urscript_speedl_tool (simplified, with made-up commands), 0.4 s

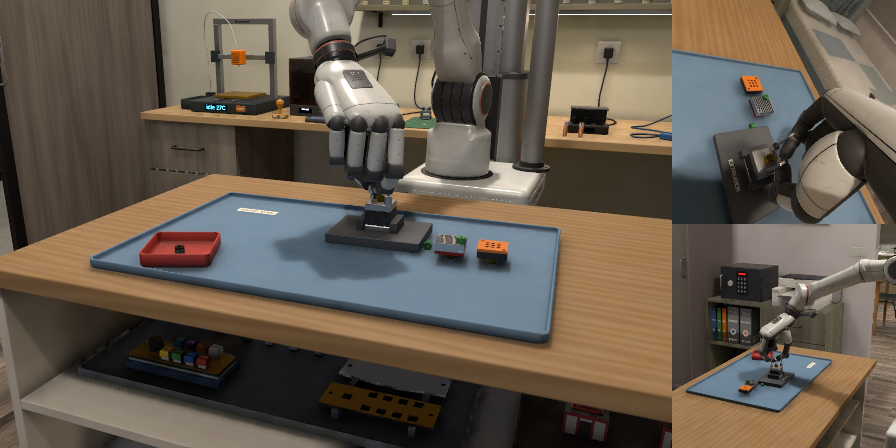R 52 235 882, 0 100 2, 42 2 -91, 0, tips 24 52 154, 26 79 156, 9 64 89, -14 61 80, -31 59 72. Base. Camera 312, 0 30 95, 100 -1 0

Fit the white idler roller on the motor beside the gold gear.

speedl(in_tool([0.000, -0.001, 0.015, 0.00, 0.00, 0.00]), a=5)
rq_move(255)
set_thumb([0.000, 0.000, 0.000])
set_index([0.000, 0.000, 0.000])
set_middle([0.000, 0.000, 0.000])
set_ring([0.000, 0.000, 0.000])
set_little([0.000, 0.000, 0.000])
set_base([0.000, 0.000, 0.000])
